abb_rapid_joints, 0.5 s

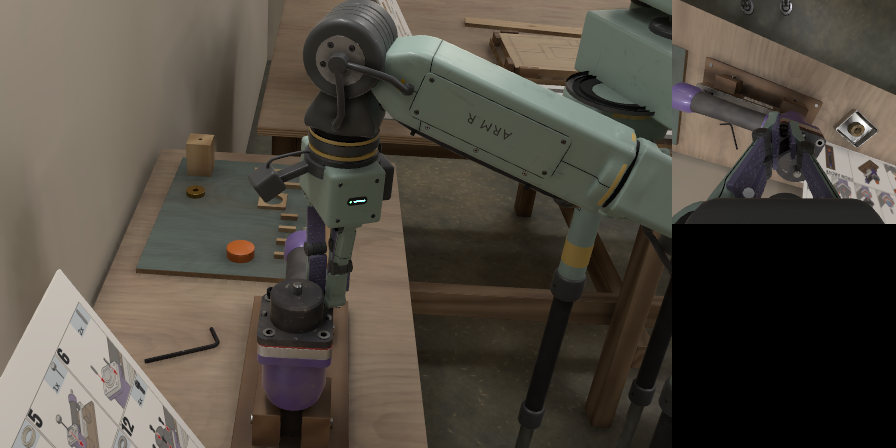R joints -74 107 68 103 67 106 -36, 649 145 190, 1 -1 -100, -1 100 -1, 11. Torso joints 581. Camera 898 758 666, -32 -79 -52, -94 34 6
MoveAbsJ [-74.0,107.1,67.6,102.7,67.4,106.5,-36.0], vmax, fine, tool0;
g_MoveTo 10.6;
Set_torso [581.2];

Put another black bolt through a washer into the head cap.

MoveAbsJ [-73.7,107.9,66.9,101.6,66.6,107.2,-35.7], vmax, fine, tool0;
g_MoveTo 14.8;
